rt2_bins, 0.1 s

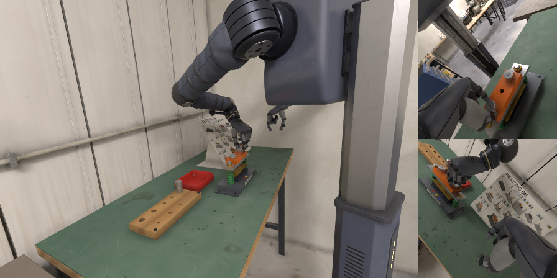R 360 -301 1013, 0 0 -100, 77 64 0, 23, tips 15 20 124, 15 73 126, 7 44 74, -10 41 66, -21 39 59. L 371 -41 963, 1 1 -100, 100 -10 1, 10, tips 18 -30 123, 15 -65 125, 7 -45 62, -10 -43 56, -22 -42 51. Base. Camera -240 598 1206, 78 -59 -21, -62 -78 -8

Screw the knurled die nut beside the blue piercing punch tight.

0 128 128 128 128 128 128 194 128 128 128 128 128 128 128 128 128 128 128 128 128 128 128 128 128 128 128 128 122 255 128 128 128 128 128 128 128 128 128 128 128 128 128 128 128 128 128 128
